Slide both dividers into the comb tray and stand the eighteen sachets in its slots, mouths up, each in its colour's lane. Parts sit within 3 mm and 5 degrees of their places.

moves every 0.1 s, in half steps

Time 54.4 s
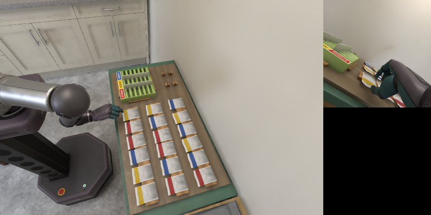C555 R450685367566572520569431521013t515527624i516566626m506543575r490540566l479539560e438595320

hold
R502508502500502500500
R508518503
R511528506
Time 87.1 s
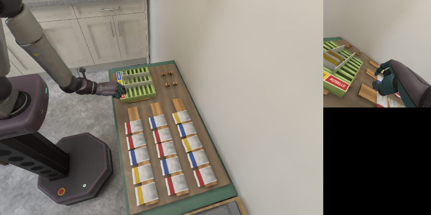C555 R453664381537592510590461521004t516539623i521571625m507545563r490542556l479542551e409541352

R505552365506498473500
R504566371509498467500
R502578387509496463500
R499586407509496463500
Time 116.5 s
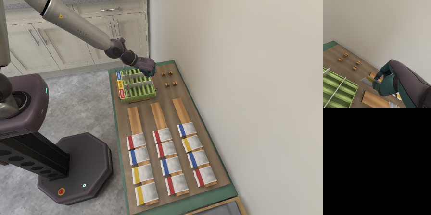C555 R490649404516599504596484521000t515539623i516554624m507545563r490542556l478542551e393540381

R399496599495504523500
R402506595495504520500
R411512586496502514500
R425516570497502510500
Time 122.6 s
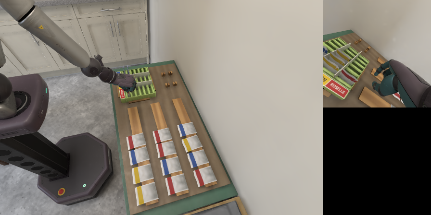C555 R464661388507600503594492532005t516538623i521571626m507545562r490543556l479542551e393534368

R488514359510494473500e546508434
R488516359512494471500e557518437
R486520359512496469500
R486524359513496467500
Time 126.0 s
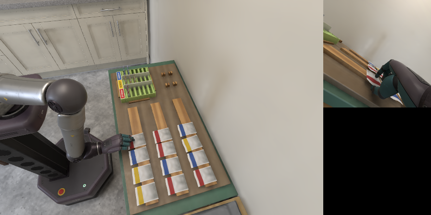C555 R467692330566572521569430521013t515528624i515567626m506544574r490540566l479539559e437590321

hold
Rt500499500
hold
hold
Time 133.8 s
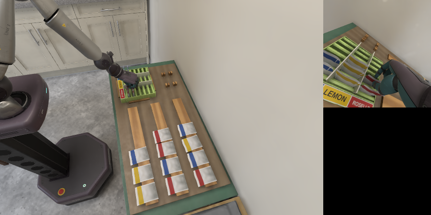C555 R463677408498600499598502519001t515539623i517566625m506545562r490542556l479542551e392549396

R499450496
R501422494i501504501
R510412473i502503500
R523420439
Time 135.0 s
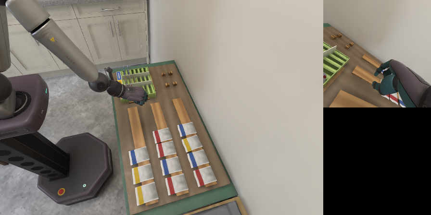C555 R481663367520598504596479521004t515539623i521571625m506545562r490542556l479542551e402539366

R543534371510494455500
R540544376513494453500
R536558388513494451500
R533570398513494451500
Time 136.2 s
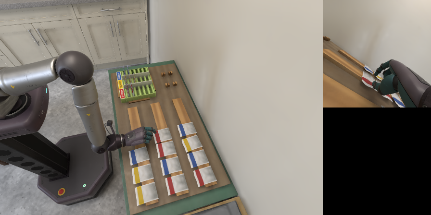C555 R493686336567572519569431520004t515539623i521571625m506545562r490542556l479542551e439584343

hold
hold
hold
R500498502
R499498504
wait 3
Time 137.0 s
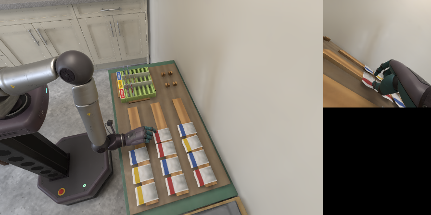C555 R493686336567572519569431520004t515539623i521571625m506545562r490542556l479542551e439584343

hold
R502508500t500488501i495495500m500498512r500498510l501497508
R506518501
R510528501
R514530502i498499500r500500502l500500503
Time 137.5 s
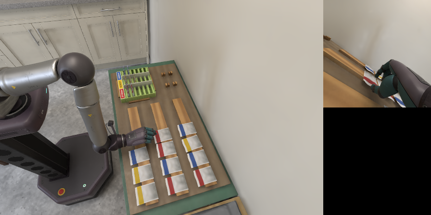C555 R494688337567572519569431520011t515529624i516567625m506543574r490540565l479539559e439586343

R518526505r500500501
R520518505i499500500
R523510505
R523504507
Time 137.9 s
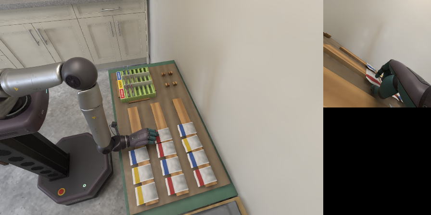C555 R498691337567572519569431520013t515528624i515567626m506543574r490540566l479539560e440590343

R517500506
R510500503
Rt500499500
hold
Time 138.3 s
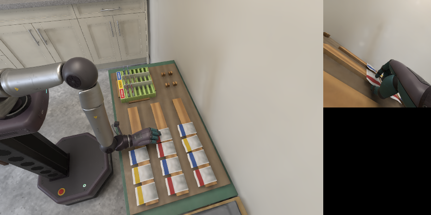C555 R500692338567572519569431520012t515528624i515567626m506543574r490540566l479539560e440590343

hold
R498494500t500504500i500495500
R498490500
R498484500t500504500i501494500
R498482500t500504500i501494500
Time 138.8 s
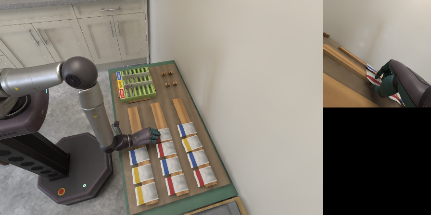C555 R500691338567572519569431520007t515531624i515563626m506543574r490540566l479539560e440589343

R498482500t500504500i501494500
R500482500i501494500
R500484500t500501500i500497499
R500486500t500504499i500494498m500500499r500500499l500500499
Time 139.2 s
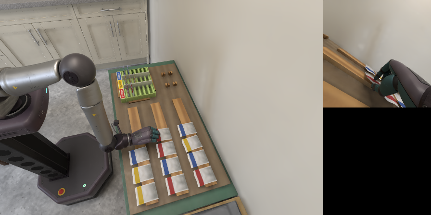C555 R500688338567572519569431520002t515534625i516558626m506543574r490540566l479539560e440586343

R500486500t501509497i501491496m500500497r500500497l500500497
R502484500t501511496i502491496
R504476503m500500497r500500497
R503464505500500502500t500509497i501491497m500500497r500500497l501500497
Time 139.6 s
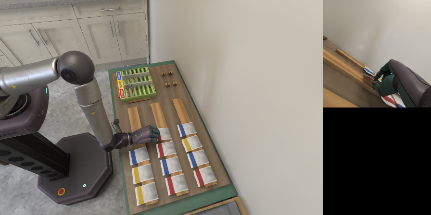C555 R501686338567572519569431520000t516537623i517555624m506544572r490540564l479539557e439584344

R502438512499502508500m500500497r500500497e476434527
R497414522496502516500m500500497r500500497
R488390539492504525500t501507498m500500497r500500497l500500498
R476378555491504533500
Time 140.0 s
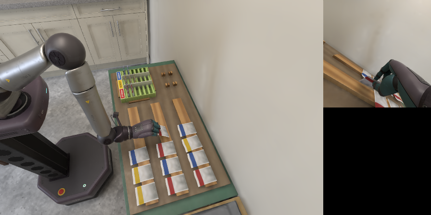C555 R501675341562577517574436520000t515539623i516554625m506544568r490540560l479539554e433571349

R463382578491504535500m500500497r500501497l500501498
R452396594491504535500
R446416611492504531500
R444432621492504529500m500501498r499501499l500501499
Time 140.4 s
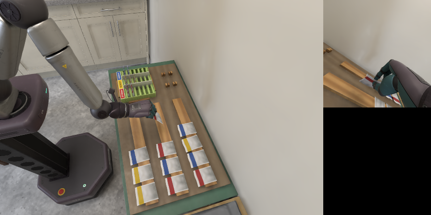C555 R494658355547588512585452521000t515539623i516554625m506544565r491541557l479540552e415547358

R444446627494504525500
R443456631495502523500
R441464633495502523500m500500499r500501499l500501499
R440472635494502525500
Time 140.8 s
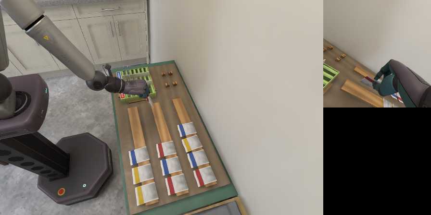C555 R485650375535593508591464521000t515539623i516554625m506545564r490541557l478541551e398536366

R442482637494504529500
R444490638493504533500
R447502630492504539500
R453512617492504539500
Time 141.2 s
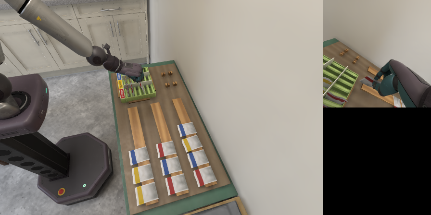C555 R476649397518598504596481520000t515539623i516554625m506545563r490542556l478542551e386534377

R463516592493504535500
R475516565494504527500
R485510536495502518500
hold
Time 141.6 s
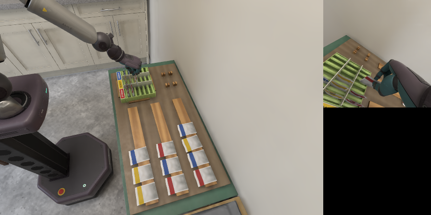C555 R470651409501600500598499518000t515539623i516554625m506545563r490542556l478542551e382537386

R495502503499500504500
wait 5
R499498496
hold
hold
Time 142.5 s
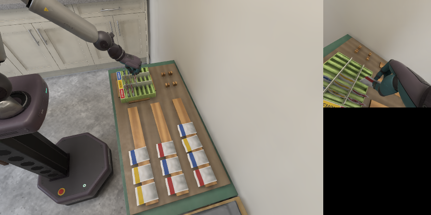C555 R470652410500600499598501518000t515539623i516554625m506545563r490542556l478542551e383538386

R501518496502502502500
R501538494501504504500
R501564494t502506498r500501500
R501580496
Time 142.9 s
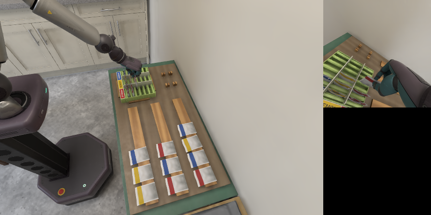C555 R470657409498600500599502517000t515539623i516554625m506545563r490542556l478542551e386540387

R498586498
R498584498
R498572498
R498560498
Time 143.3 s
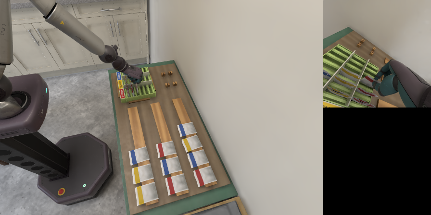C555 R470670409497600500599503517000t516539623i516554625m506545563r490543556l478542551e393546392

R498542498
R498528498
R498516498
hold
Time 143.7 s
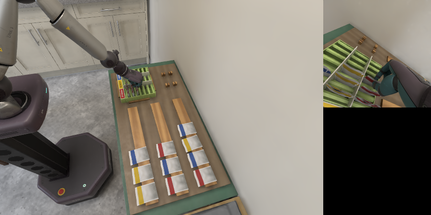C555 R470676409498600500599502517000t516539623i516554625m506545563r490543556l478542551e396550393

hold
hold
hold
Rt500501500i500502500l501500500
Rt500501500
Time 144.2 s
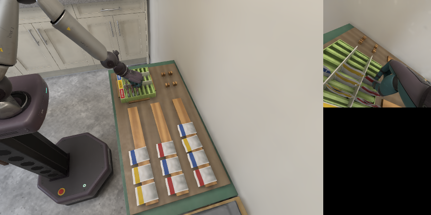C555 R470677409498600500599502517000t516539623i516554625m506545563r490543556l478542551e397550394

Rt500501500i500502500
Rt500501500i499502500
Ri499502500
Ri499502500
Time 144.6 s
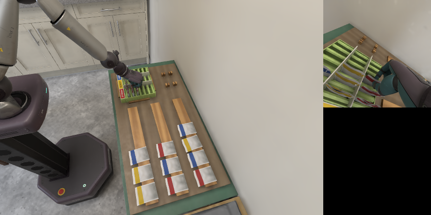C555 R470677409498600500599502517000t516539623i516558625m506545563r490543556l479542551e397550394

Ri500502500
Ri500502500
Ri500502500
Rt500499500i501503500
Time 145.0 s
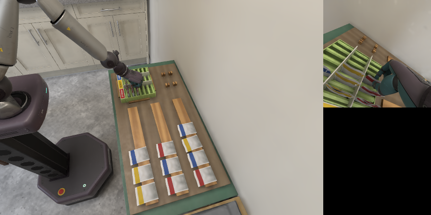C555 R470677409498600500599502517000t516539623i516561625m506545563r490543556l479542551e397550394

hold
Ri501503500
Ri501503500
hold
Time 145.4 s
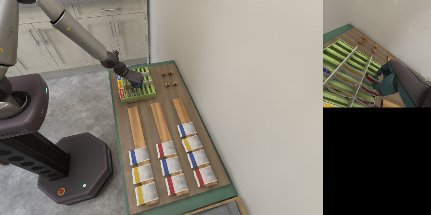C555 R470677409498600500599502517001t516539623i517564625m506545563r490543556l479542551e397550394

R500490498i501502500
R500474498i501503500
R501448496i501503500
R501420492i501503500
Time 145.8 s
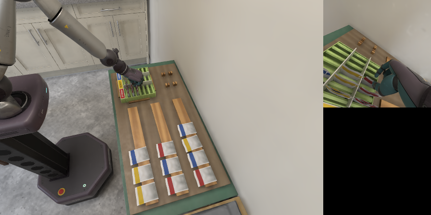C555 R470672409498600500599502517003t516539623i518567625m506545563r490543556l479542551e395548393

R516412474501500492500i501504501
R540420445505498478500i502504501
R564446416506498469500i502503500
R581470396507496463500e555492427
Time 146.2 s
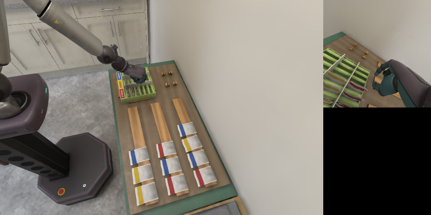C555 R477661401509600502598491517005t516538623i521571625m506545563r490543556l479542551e393542385

R588490389507496463500
R591502388507496467500
R591510388506496471500
R591514386506498475500
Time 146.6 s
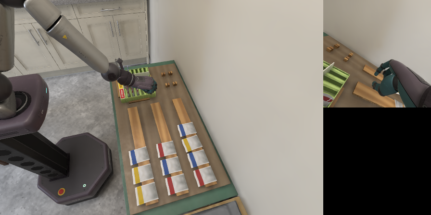C555 R493661384526596506594473519005t516538623i521571625m506545563r490543556l479542551e405543373

R591518386505498477500
R593522388505498477500
R590530390505498477500
R588540391506498473500
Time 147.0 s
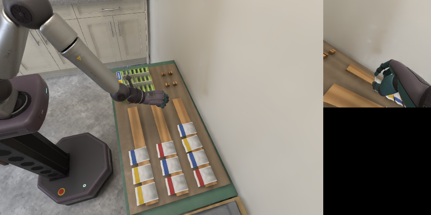C555 R506664369537593508591463519005t516538623i521571625m506545563r490543556l479542551e418551361

R584554395506496469500
R577570400509496463500
R567582413510496461500
R553588429510496459500
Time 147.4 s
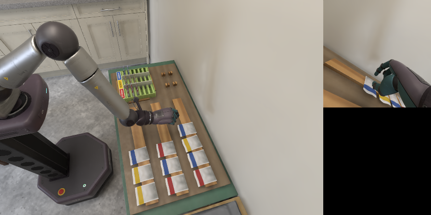C555 R521675351554583513581444519005t516538623i521572625m506545563r490543556l479542551e432567350

R536582448507496463500
R521566465506498471500
R511544479505498480500
hold
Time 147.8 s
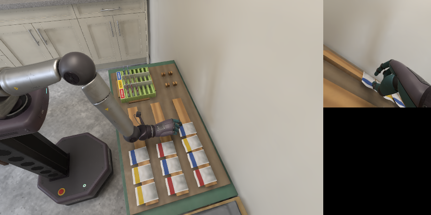C555 R526685346566574517571432518005t516538623i521572625m506545563r490543556l479542551e439586344

hold
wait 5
R498498502
hold
hold
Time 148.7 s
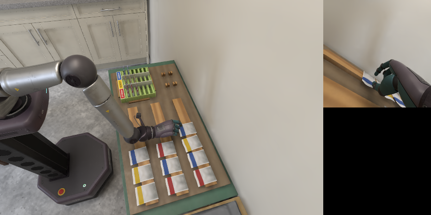C555 R526686346567572518570431518005t516538623i521572625m506545563r490543556l479542551e440588343

R504506503500502498500t499489501i494500500m500499511r500497510l500497509
R509516505
R513526506i495499500
R515530506i499497500
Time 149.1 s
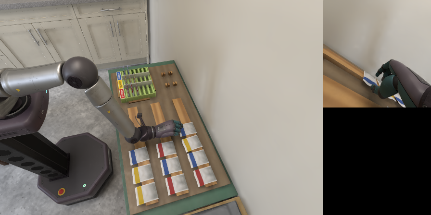C555 R527688347567572517570430517014t515529624i515572625m506543573r490540566l479539559e441590344

R516526504i500496500
R520518505i500496500
R523510505t501502500i500499500
R523504505t501507499i501495499m500500499r500501498l500500498
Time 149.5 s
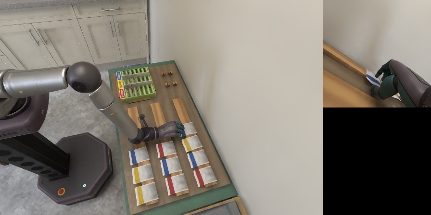C555 R531692347568572517570430517013t515528624i515568625m507544574r490540566l479539560e441595344

R518500505t501501500i500499500m500500501r500501500l501500500
Rt500504499i500494499m500500499r500500499l500500499
Rt499496501i499501501m500500501r500500501l500500501
hold
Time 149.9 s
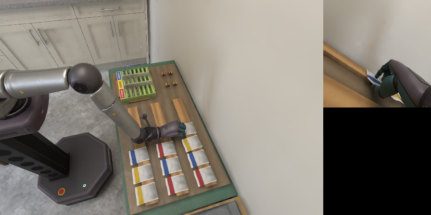C555 R533692348568572517570430517008t515532624i515564625m507544573r490540565l479539559e442596344

Rt500496501
hold
hold
R498494500t500505500i500494500
R498488500
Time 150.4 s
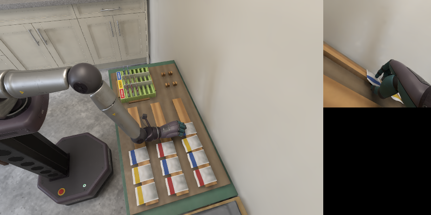C555 R533692348568572517570430517011t515529624i515566626m507544574r490540566l478539560e442596344

R498484500t500505500i501493500
R498482500t500505500i501493500
R498484500i501493500
R500484500t500501500i500496499
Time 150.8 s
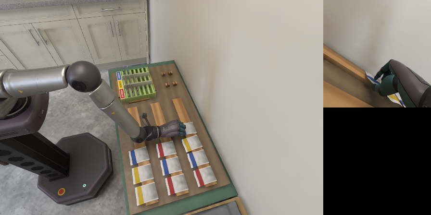C555 R533689348568572517570430517003t515534625i516559627m507544574r490540566l478539560e441594344

R500484500t500505498i501493497m500500499r500500499l500500499
R502484500t501509496i502490495m500500497r500500497l501500497
R500484500t501511496i502490496e499492510
R500484500t501510497m500500497r500500497
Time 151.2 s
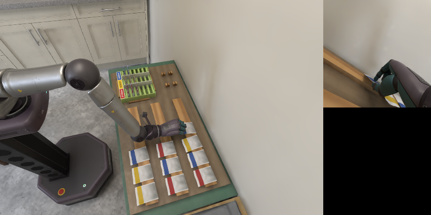C555 R533687348568572517570430517000t515537623i517555624m507544572r490540563l479539557e441592344

R502478502m500500497r500500497l501501497
R501466506498502502500m500500497
R498442516497502508500m500500497r500500497
R490420527496502514500i501491497m500500497r500500497l500500498
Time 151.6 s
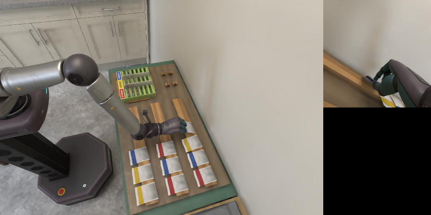C555 R534683349567573516570431517000t515539623i517555625m507544569r490540560l479540555e440587346

R474400543495502522500
R458392557494502529500m500500497r500501497l500500498
R443398575491502533500
R433410585491502535500m500500497l500501499
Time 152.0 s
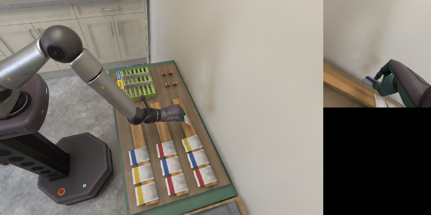C555 R530669355559580514578440518000t515539623i516554625m507544566r491541558l479540553e431567352

R426428597491502533500
R421440602494502531500m500501498r499501499l500501499
R418450606494502529500
R418458610494502529500
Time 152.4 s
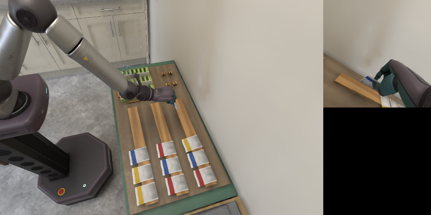C555 R518658370544590509587455519000t515539623i516554625m507545563r490542557l479541551e418551361

R418464612494502527500
R418468612494502527500
R418472612494502527500
R418474612494502525500
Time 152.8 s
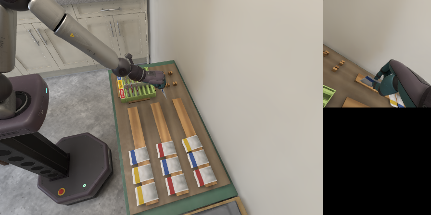C555 R503652390528596505594472519000t515539623i516554625m507545563r490542556l478541551e406544372

R417478613496502526500
R417480613497502524500
R417482614497502522500
R417486613495502520500
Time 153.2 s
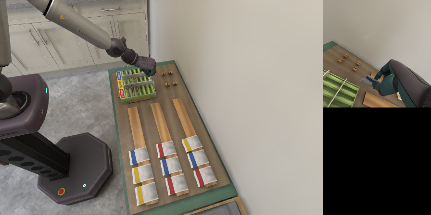C555 R489649408515599503597485519000t515539623i516554625m507545563r490542556l478541551e393542385

R417492614495502520500
R415496613495502518500
R417500613498502516500t502507498r500501499l500501500
R416504611498500514500
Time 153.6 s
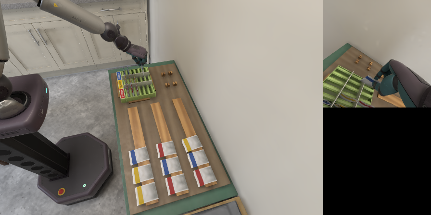C555 R476649427505600501598495518000t515539623i516554625m507545563r490542556l478541551e380544396

R420510608499500510500
R425514599499500508500
R438516582
R451514560
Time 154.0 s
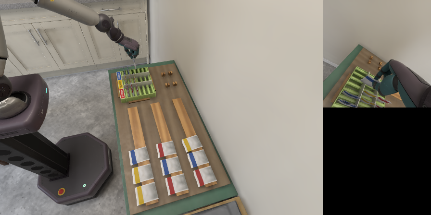C555 R464651443500600500598500518000t516539623i516554625m507545563r490543556l478542551e371548405

R471508536500500502500
hold
hold
hold
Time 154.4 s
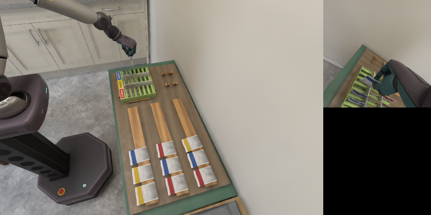C555 R460652448499600499598501518000t516539623i516554625m507545563r490543556l478542551e368550407

hold
hold
R498498498
hold
R499498496
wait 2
R497518493500498500500
R497540493500494502500
